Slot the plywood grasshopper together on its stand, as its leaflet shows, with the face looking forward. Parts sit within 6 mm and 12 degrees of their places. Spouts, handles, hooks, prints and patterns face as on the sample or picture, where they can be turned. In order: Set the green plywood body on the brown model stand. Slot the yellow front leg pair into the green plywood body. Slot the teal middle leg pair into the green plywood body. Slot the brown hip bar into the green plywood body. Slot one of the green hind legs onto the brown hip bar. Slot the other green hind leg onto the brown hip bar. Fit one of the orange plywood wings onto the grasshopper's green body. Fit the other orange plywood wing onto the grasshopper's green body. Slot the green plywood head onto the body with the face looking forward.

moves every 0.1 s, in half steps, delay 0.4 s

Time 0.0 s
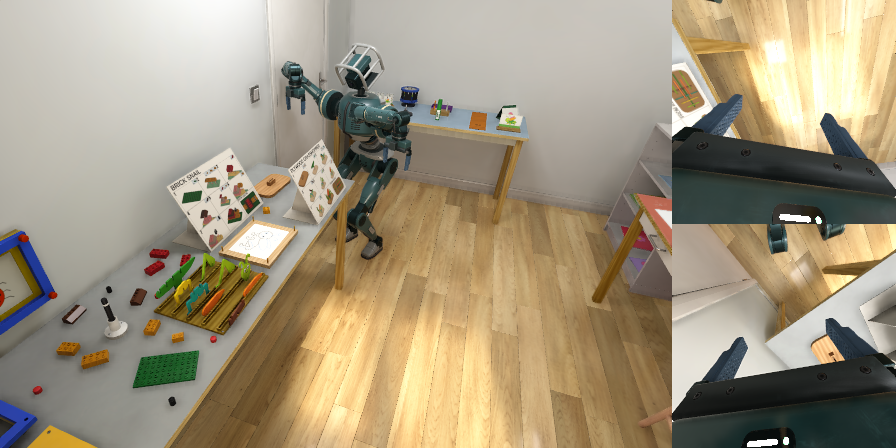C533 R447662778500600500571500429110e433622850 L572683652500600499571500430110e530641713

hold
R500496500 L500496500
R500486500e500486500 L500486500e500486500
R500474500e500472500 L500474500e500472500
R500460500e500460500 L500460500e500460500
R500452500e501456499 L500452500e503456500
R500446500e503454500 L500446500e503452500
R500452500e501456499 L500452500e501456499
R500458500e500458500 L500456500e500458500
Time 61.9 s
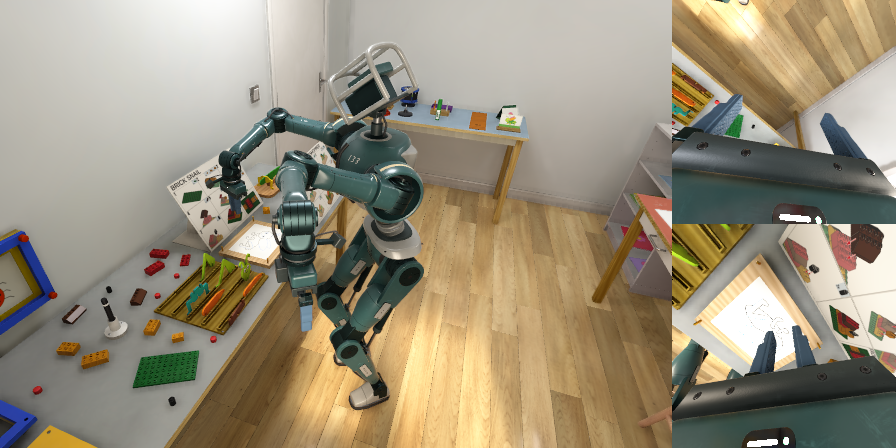C533 R406700566500600501425499566024e443627632 L484645391500600500527500404110e478603465

R493514416498474501500
R495510439498480501500
R496506461500488500500
R497502482500494500500
hold
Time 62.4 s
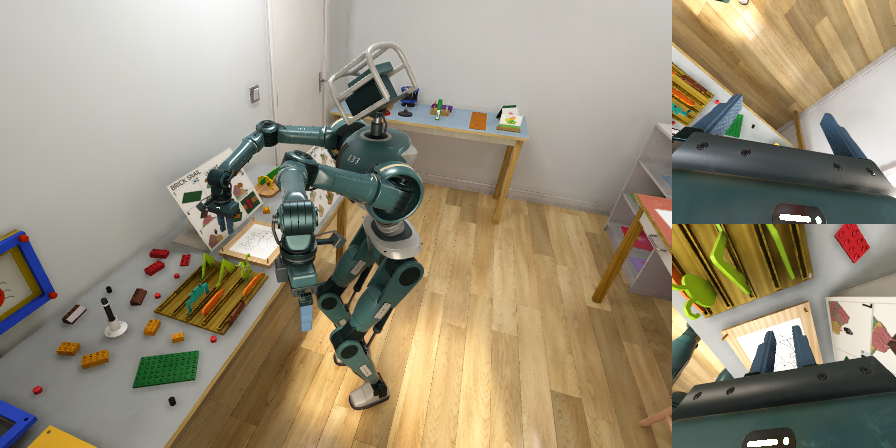C533 R403704539500600501409499541024e436631606 L484645391500600500527500404110e478603465

hold
hold
R500500500
B501502500
B505507500
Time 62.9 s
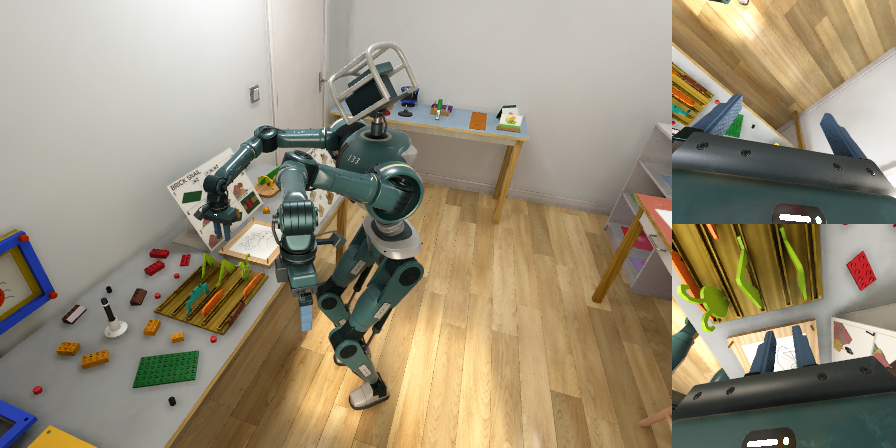C533 R403705531500600501406499533024e436633597 L484645391500600500527500404110e478603465

B510513500
B515520500
B518526500
B522531500
B524534500
B525536500
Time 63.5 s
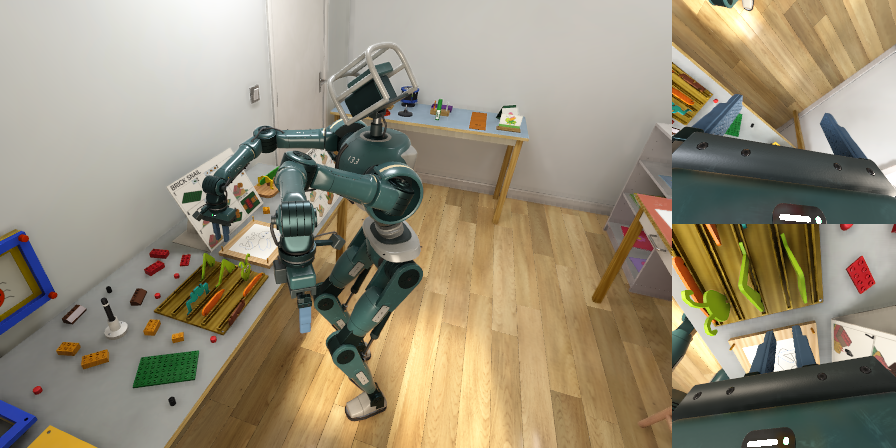C533 R402705529499600500406499533024e435633594 L483645388499600499527500404110e476603462

B525535500
B524533500
B521530500
B518526500
B514520500
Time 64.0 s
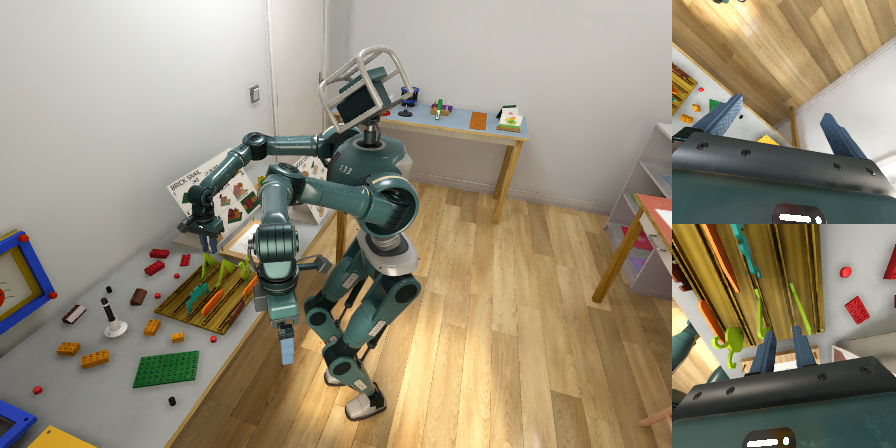C533 R395705510500600500406499533024e428633575 L476645369500600500527500404110e470603443

B509513500
hold
hold
hold
hold
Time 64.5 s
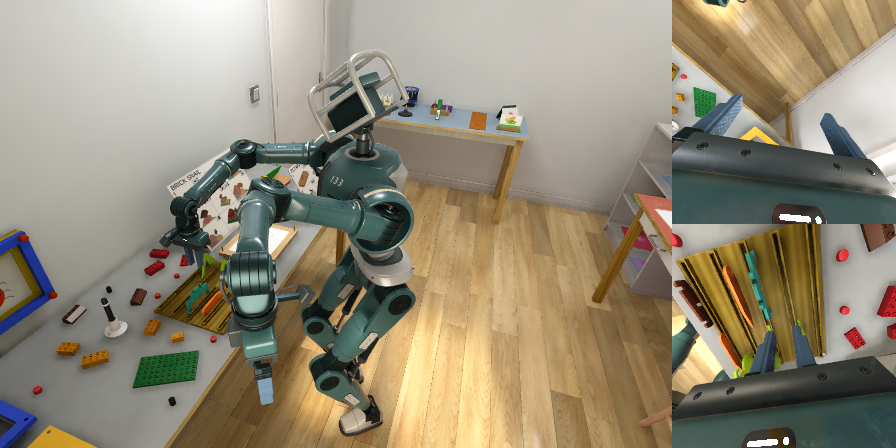C533 R389705493500600501406499533024e422633558 L470645352500600500527500404110e464603426

hold
hold
hold
R501504492
R505508479
